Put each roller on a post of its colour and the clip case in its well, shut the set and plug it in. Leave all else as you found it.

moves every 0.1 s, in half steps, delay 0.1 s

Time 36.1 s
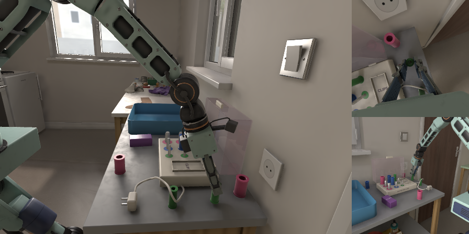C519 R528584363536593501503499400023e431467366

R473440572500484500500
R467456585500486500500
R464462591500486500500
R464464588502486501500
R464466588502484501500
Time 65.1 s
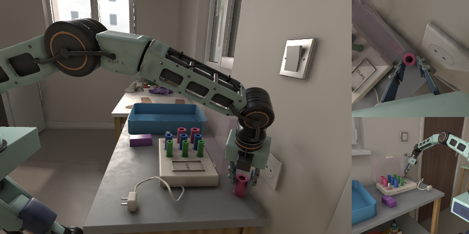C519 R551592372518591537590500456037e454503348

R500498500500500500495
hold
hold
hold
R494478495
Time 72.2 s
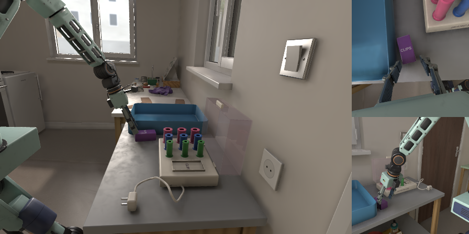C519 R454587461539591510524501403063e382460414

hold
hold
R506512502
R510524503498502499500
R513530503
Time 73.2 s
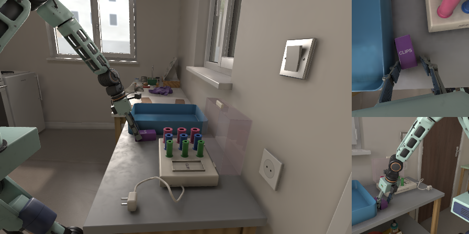C519 R458596462540591509524499403063e386466421

hold
R500498500500500500482
hold
R500500500
hold
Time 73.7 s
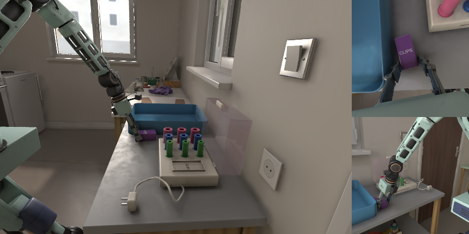C519 R458596462540591510524500403050e386466421

hold
hold
R500500500500500500494
hold
hold
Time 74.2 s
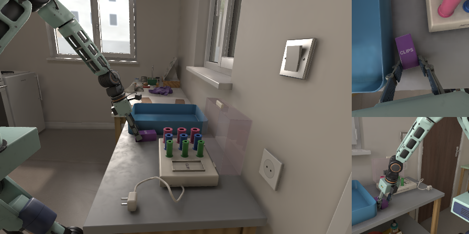C519 R458596462540591509524499403049e386466421

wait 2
R500478497502500501500
R502452494
R502424489
R504406483500502500500
R512402471500504500500
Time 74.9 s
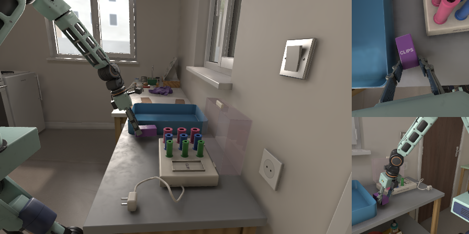C519 R458584460539591510524501403049e383458410

R524410457500506500500
R536434439498506499500
R550454424498506499500
R557476415
R559494413500504500500
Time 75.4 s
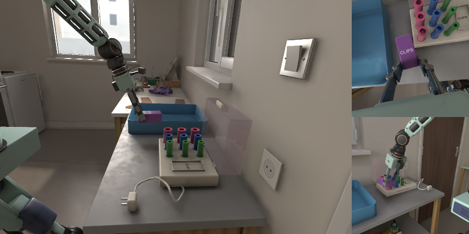C519 R467565444539592508519500402049e385450394

R561500410501506498500
R561500410498506499500
R560500412498504499500
R561500413498504499500
R560500412500504500500
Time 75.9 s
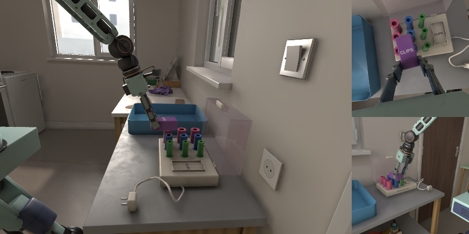C519 R484566420540592507516500401049e393449387

R561500410500506500500
R560506409500506497500
R556514416500504497500
R548540428498506499500e549520495
R538564443500506500500e557528504
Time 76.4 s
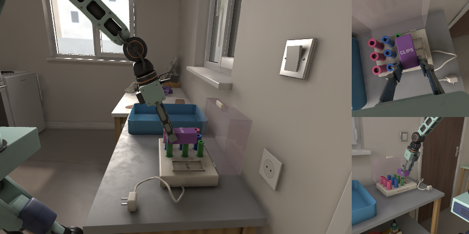C519 R498567399540591505512501401049e401451381

R522564469500504497500e547524506
R506548487
R498526499500502500500
hold
hold
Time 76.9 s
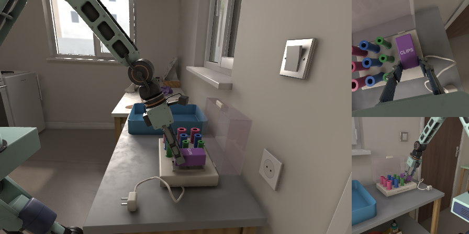C519 R503581391540591504508501400049e413456382

hold
R499500502499502504500
R497500503499504510500
R498500506498504511500
R497500503499502510500
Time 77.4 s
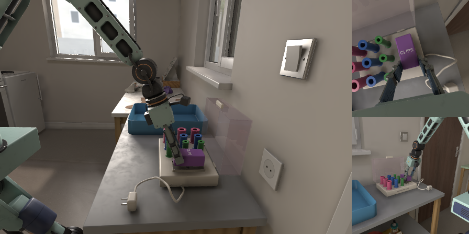C519 R503581391535594502506500400049e413457384

R499506502
R503512500
R504512501
R503508500500500497500
R498508499499500492500
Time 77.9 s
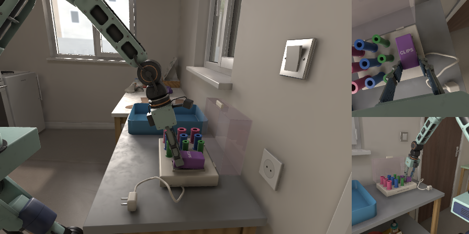C519 R503583392533594502506500400049e415459385

R496512499500500487500
R496510499501502490500
R498506499
R500502500500500500500
hold
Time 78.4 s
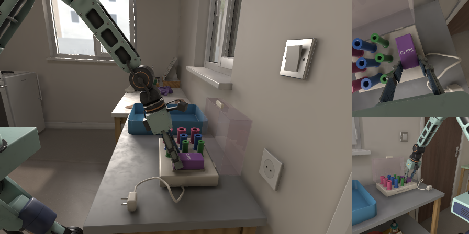C519 R503585392539592502506500400049e415458385

hold
R500500500500500500511
hold
hold
hold
R497488500
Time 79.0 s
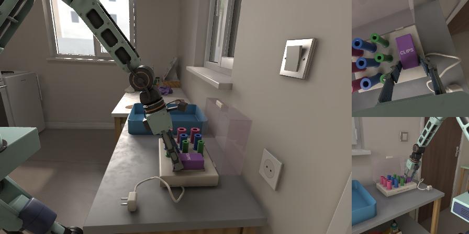C519 R503585392539592502506500400060e415458385

R493464499
R496436507500500503518
R507414519500498503500
R527406533500498503500
R543410542
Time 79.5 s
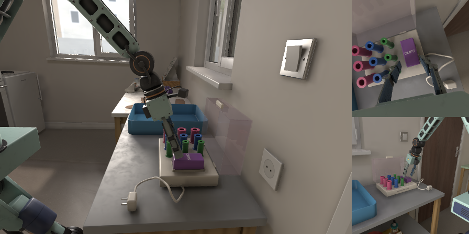C519 R503570394538592503506501400074e406453384

R553416548500498503500
R555418553499498504500
R556416551
R556418551500498503500
R558422550
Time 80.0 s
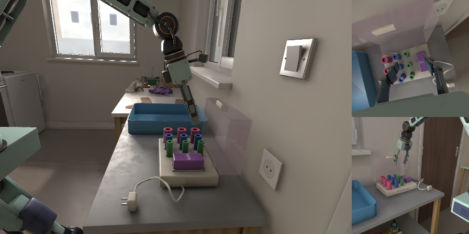C519 R517546407535593502507500400078e411457389

R564432545502498501500
R564456533
R559488517
R542506507
R520506501500500500500
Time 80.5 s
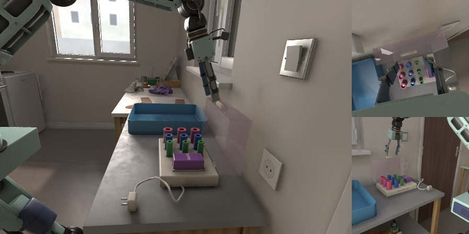C519 R532534416534594502508500400078e425468393

hold
hold
hold
R511508499501500498500
R520518498
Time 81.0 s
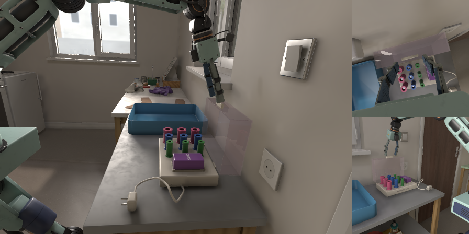C519 R534535416534594502508500400078e426469393

R517526499
R508524499
R502512501
hold
hold
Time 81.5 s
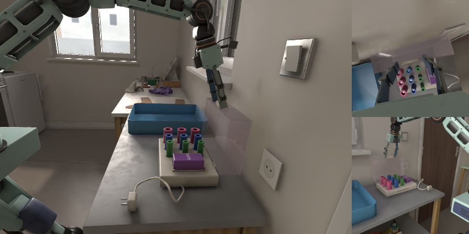C519 R537540416534594503508500400078e428472393

R500500500501500498477
hold
hold
hold
hold
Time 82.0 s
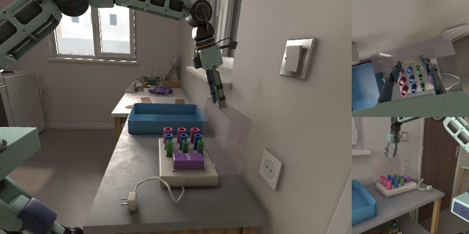C519 R537540417535594504508501400059e428471393

hold
R500500497499500502495
hold
hold
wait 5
R491500495
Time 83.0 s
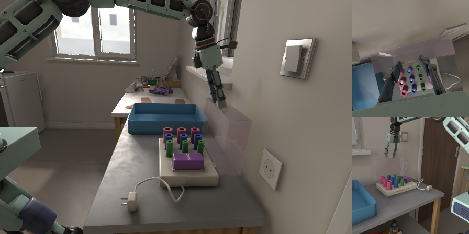C519 R537540417534594503508501400059e428471393

R478500495497500500500
R461500493
R446502493
R427508493
R416516491
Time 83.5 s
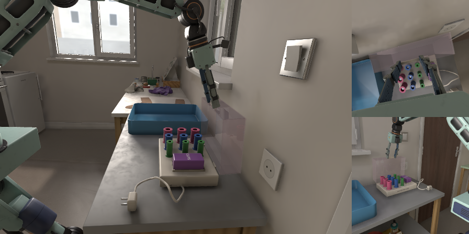C519 R528540416535594503508500400059e417462392

R407528491
R410538491
R414548492
R420556492e454480495
R427564493e466486500
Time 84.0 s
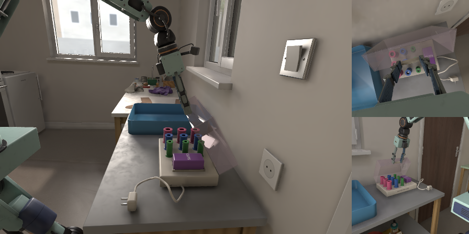C519 R504549413535593503508500400060e400452388

R434570494497500503500e477492499
R444574494
R453576494
R466572494500500503500
R475570495
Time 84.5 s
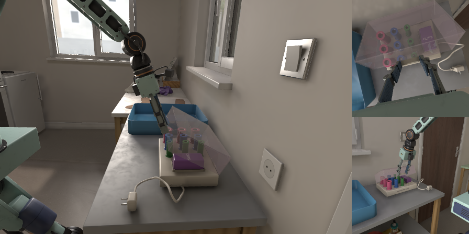C519 R487568412536593502508499400060e396451389

R485560495
R491552495
R495540496
R498532496
R501526496
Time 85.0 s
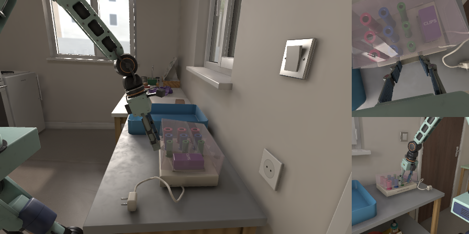C519 R483582412535594503508500400059e401454393

R503518497
R504514495
R504510495
R504508495
R504506495
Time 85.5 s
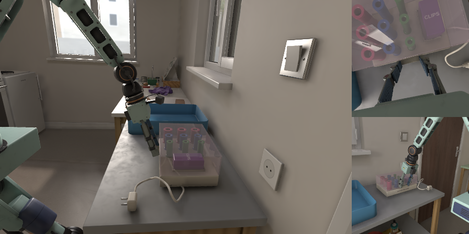C519 R482587412535594503508500400059e403455394

R504506495
R504508495
hold
hold
R500500500500500500500
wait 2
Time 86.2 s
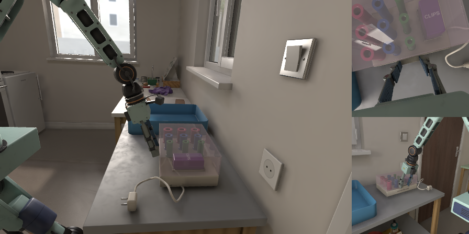C519 R482587412535594503508500400059e402455394

hold
R500500500500500500500
hold
hold
hold
R500500500500500500513
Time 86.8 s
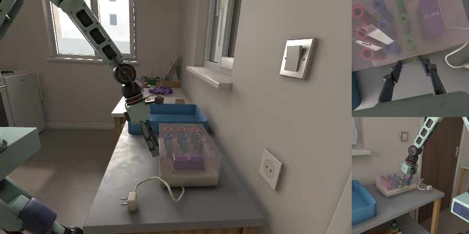C519 R482587412536593503508500400059e402455394

hold
hold
hold
R499496502500500503500
R489484498498500509500
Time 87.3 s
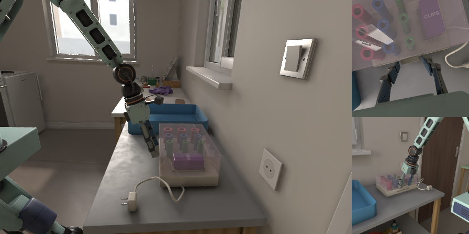C519 R482586412535594503508500400072e402455394

R481472492498500514473
R477466472498500527500
R476472448498500543500
R489488424498500548500
R499506409498500548500
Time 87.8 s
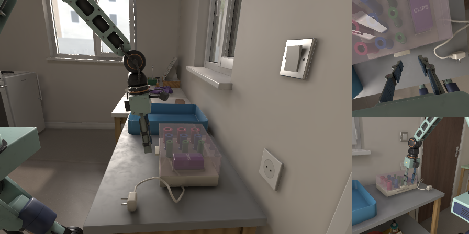C519 R476580401507600500508500400046e406454386

R504514400498500548500
R504514400498500546500
R502514396496500547500
R502512399496500547500
R502512399496500544500e589582476
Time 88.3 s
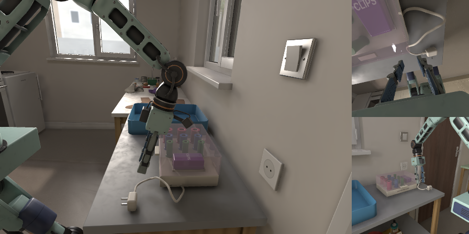C519 R477583373462593498508500400045e431469379

R503514410496500541500
R504518434497500534500
R506520466499500523500
R503512487498500511500
hold
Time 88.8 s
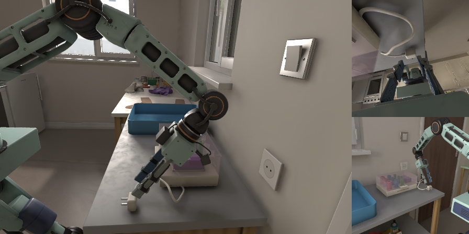C519 R478586359439579496507500400045e447487374

hold
hold
R500500500
hold
R501500498
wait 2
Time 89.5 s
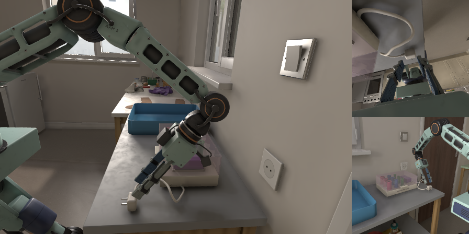C519 R479586359439579496507500400045e446487374

R500502500
R493516496500498500500
R487534494501498498500
R485540495
R490536497
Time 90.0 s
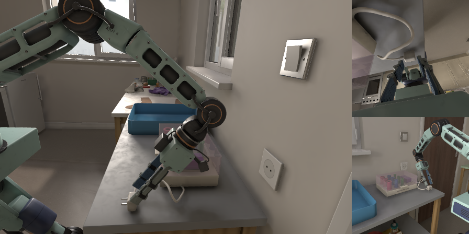C519 R477592358440580496508500400045e447488374

R496522499
hold
R500502500498500499500
R500502500498500499460
R500502500498500499460
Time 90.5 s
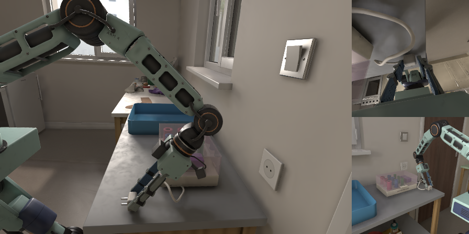C519 R476595358440580495508500400044e448489374

R500502500500500500460
R500502500500500500490
R500502500500500500490
R500502500500500500490
hold
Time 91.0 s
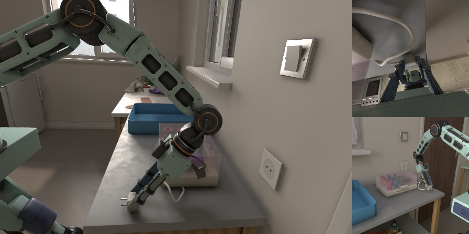C519 R476595358440580495508500400039e448489374

hold
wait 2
R500484500500506500500
R503466500500514500500
R506454500497534500500
R508454499497552503500
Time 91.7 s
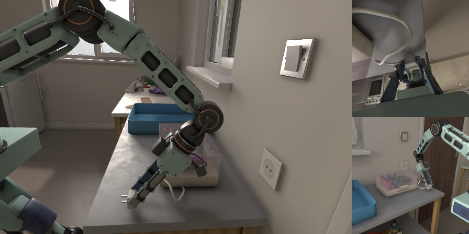C519 R476590358440580500500500400039e446486372

R517458499498560506500
R524462500498562509500
R531468500499562510500
R536472502499560510500
R541476501500560513500
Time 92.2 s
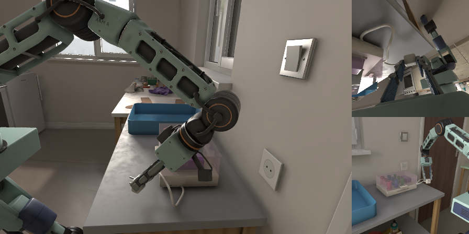C519 R482580358444577530447494415039e448488362

R547478501500562516500
R550484500501562517500
R552486500503560518500
R552488500505558522500
R554490499506558524500
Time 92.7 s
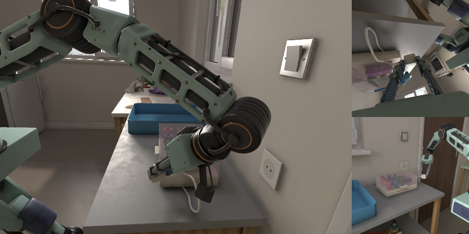C519 R494575359457569559412483456039e451496351

R558492497508558525500
R561494497508556528500e510540467
R562498498509554529500
R562500498512554532500
R562500495515552531500
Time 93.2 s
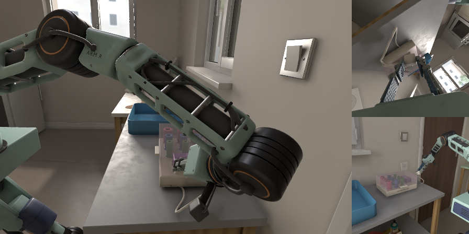C519 R510574359478556580408460502039e453507341

R564502497517552533500
R565502498518550534500
R562502498521548534500
R561504497522546532500
R559506498524546534500
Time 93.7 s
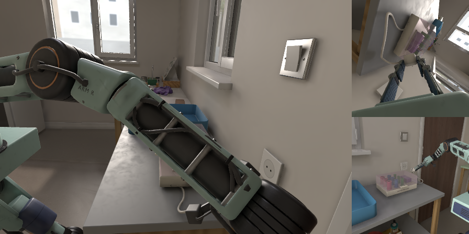C519 R527574358503538592434431531039e454516332

R557506499527544536500
R554506499530542536500
R549506498531540535500
R547504498534538534500
R540502500535536533500e502496504
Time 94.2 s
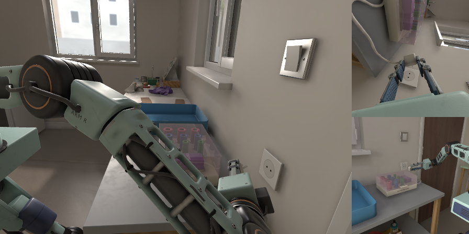C519 R542576359531519593474408528039e453520329

R535502499536534531500
R527502499530526526500
R517500499520516517500
R508500499511510509500
hold
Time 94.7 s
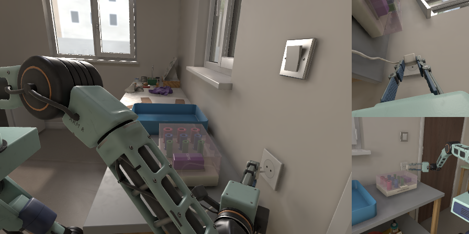C519 R549576358550505586500400506039e453519330

hold
hold
R509500511503498500500
R520502517504496501500
R518502513
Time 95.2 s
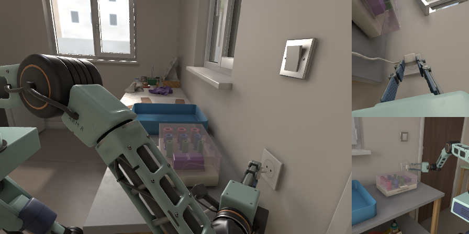C519 R551576360551504586502400503039e454521330

R510500503502500501500
R510498501
R510500501
R511502502
R511500502
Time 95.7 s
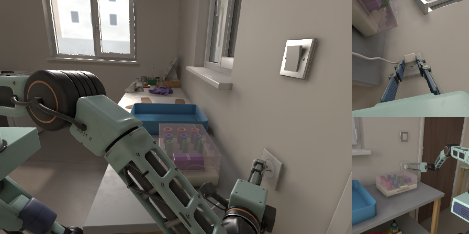C519 R554576361550503587503400502039e454525330

R510496501
hold
hold
R510498501
R516496503
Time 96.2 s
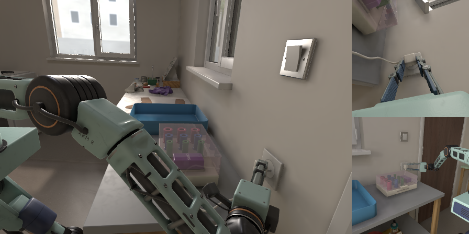C519 R555577361549504587503400503039e454526330

R519496503501504498500
R517498504501506498500
R517498504501508498500
R520498507501508498500
R523498507501508498500
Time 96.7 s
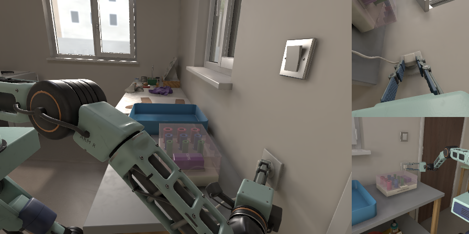C519 R557577362551504586503400503039e454527331

R525498508501510498500
R522498508
hold
hold
R513498503501504498500
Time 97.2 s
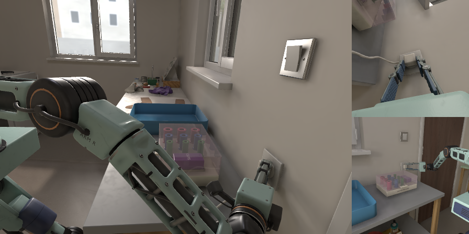C519 R558577362552504585503400503039e454527331

R504498501501500498500
R500498500501498498500
R496498499503496500500
hold
R496498499501498498500
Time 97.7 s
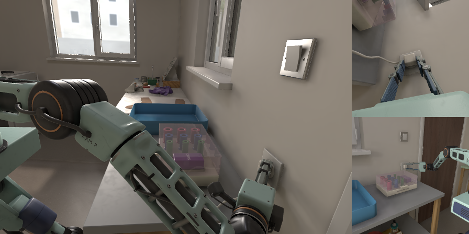C519 R558577362551504586503400503039e455527331

hold
hold
R497498500501498498515
hold
R484496488500500500500
R467496474500500500533
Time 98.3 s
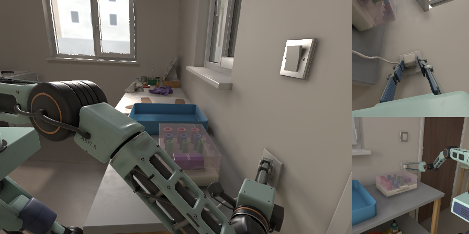C519 R557576361551504586502400503054e454526330

R443482465
R424470466e482422487
R416460472e477412493
R417458474497498500500e474418493
R433466480
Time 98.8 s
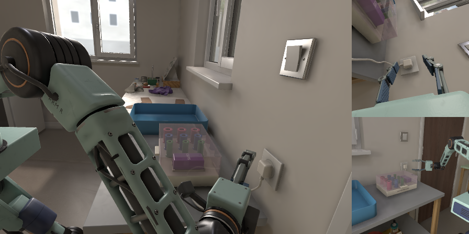C519 R538568352552504586502400503080e449506327

R454476487
R477488493
hold
R500500500
hold
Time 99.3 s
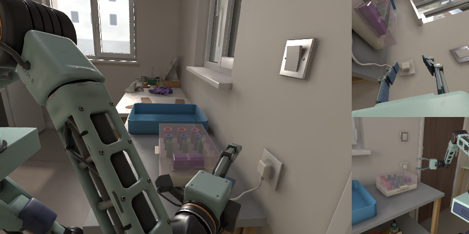C519 R532565349551504586502400504080e446501326

hold
hold
hold
hold
hold
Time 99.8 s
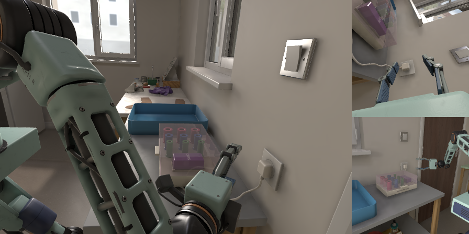C519 R532565349551504586502400504080e446501326

hold
hold
